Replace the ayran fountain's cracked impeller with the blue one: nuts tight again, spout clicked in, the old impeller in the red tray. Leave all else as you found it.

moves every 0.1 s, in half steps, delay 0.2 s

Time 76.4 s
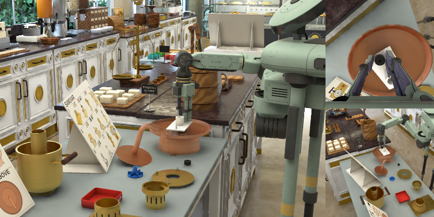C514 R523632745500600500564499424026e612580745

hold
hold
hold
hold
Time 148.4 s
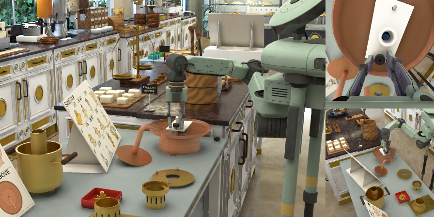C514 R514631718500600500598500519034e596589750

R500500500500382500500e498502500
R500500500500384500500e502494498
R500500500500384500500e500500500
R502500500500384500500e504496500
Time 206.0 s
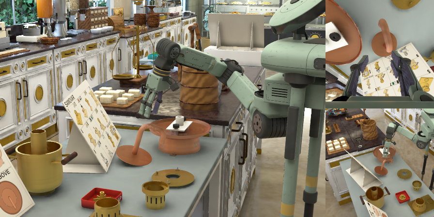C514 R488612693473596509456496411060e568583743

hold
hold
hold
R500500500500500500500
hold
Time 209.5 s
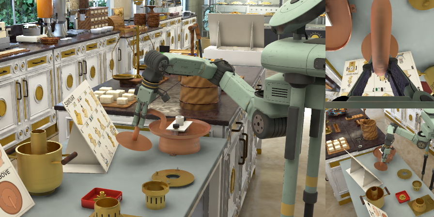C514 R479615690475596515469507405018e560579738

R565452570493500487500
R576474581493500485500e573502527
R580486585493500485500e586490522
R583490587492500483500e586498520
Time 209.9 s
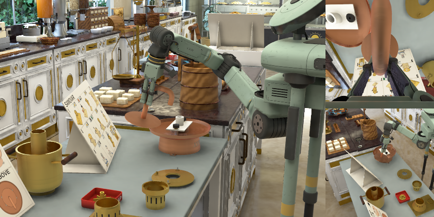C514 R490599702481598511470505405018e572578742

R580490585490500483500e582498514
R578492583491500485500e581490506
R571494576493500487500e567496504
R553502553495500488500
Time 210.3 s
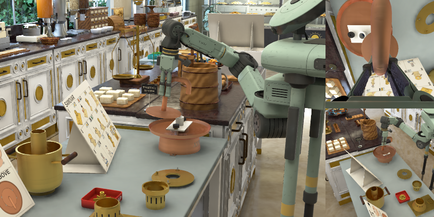C514 R508597721493600504470501404018e591577745

R531510533497500492500
R516508517
R505502506
hold
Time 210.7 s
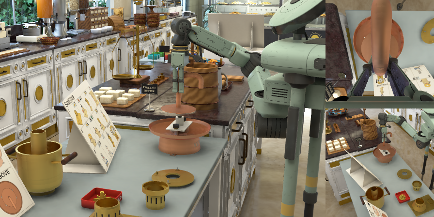C514 R518598731499600500471500404018e597579746

hold
hold
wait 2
R502508500500500498500e506498499
R502518500e512494497
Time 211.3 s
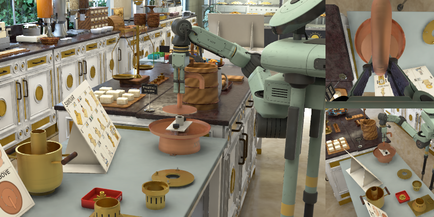C514 R518598731499600500471500404018e597579746

R502522500e516492497
R500520498e514494497
R500512498e508496497
Re504498500
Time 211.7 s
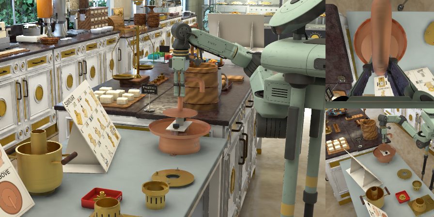C514 R519603731500600500471500404018e600578746

hold
hold
R500508500
R500520500
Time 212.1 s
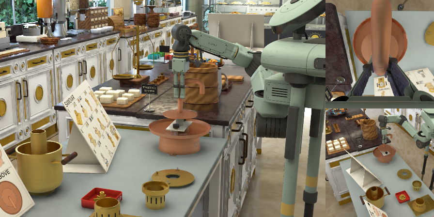C514 R519603731500600500471500404018e600577746

R500524500
R500528500
R500528500498500498500
hold
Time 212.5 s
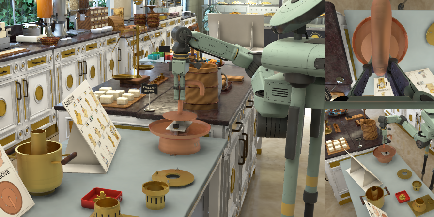C514 R519605731499600501471501404018e601578746

hold
R502510500
R502494500
R502492498
hold
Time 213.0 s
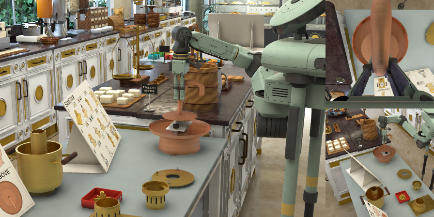C514 R518605732500600500470500404018e600579746

R502490498
hold
hold
R502494498
R502500498500500500532
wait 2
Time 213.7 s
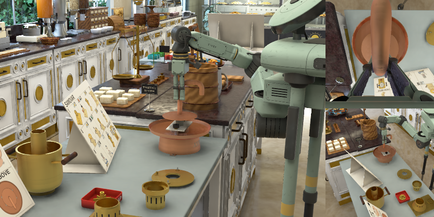C514 R518605732500600500471500404018e600579746

hold
hold
hold
hold
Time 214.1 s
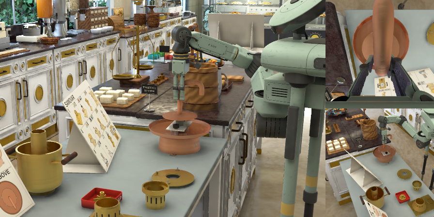C514 R519605732500600500470500404041e601579746

hold
R504498500500500500540
R525494492500500502500
R551486485501500506500
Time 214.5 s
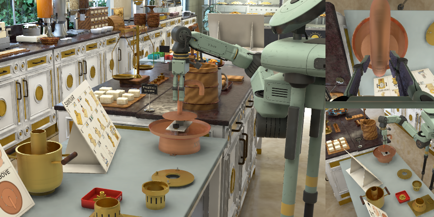C514 R519605731500600500471500404050e601579746

R576478479503500508500e579502490
R596474471503500510500e595504483
R603470468503500510500e600510478
R603470468501500510500e613496459
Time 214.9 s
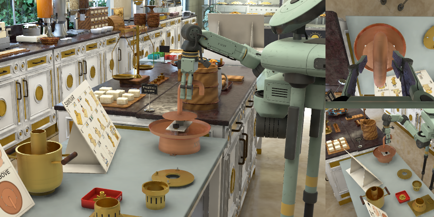C514 R532601727495600502471500404074e617580744

R599472468501500510500e610500453
R594474471503500508500e591512459
R574480479500500504500e573508461
R551486485498500502500e558496458
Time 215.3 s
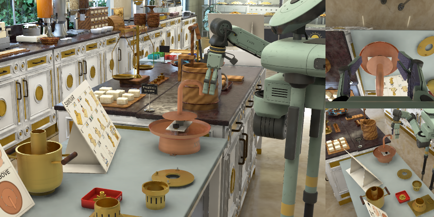C514 R554595720486599505471500404090e640581736

R525492492e532492473
R508498497500500500500
hold
hold
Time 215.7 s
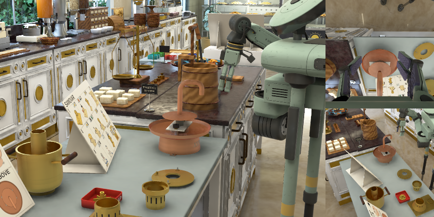C514 R564592717483598505471500404090e648581730

hold
hold
hold
hold
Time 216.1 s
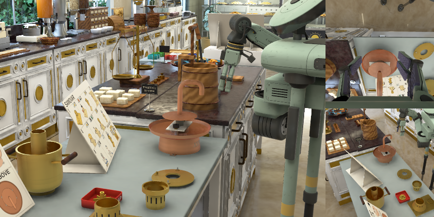C514 R564593718483598505471500404090e648581730

hold
hold
hold
hold
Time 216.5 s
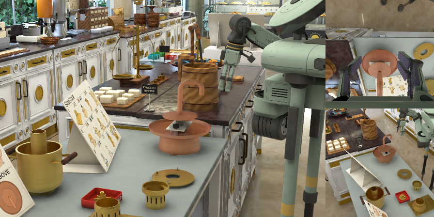C514 R564593718483598505471500404090e648581730

done
